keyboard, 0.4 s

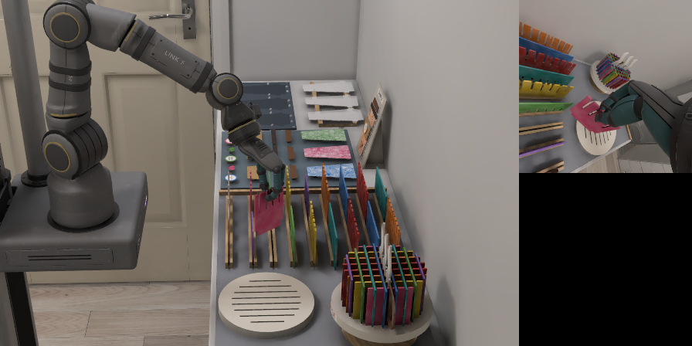R 16 820 1392, 0 100 0, 73 0 -68, 0, tips 12 33 105, 17 45 105, 3 45 104. Base. Camera 1811, 0 49 87, 100 0 0

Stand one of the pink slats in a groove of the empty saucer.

> a2 f14 s23 e17 thumb 2 6 -3 index 1 -5 -2 middle 0 -2 -1
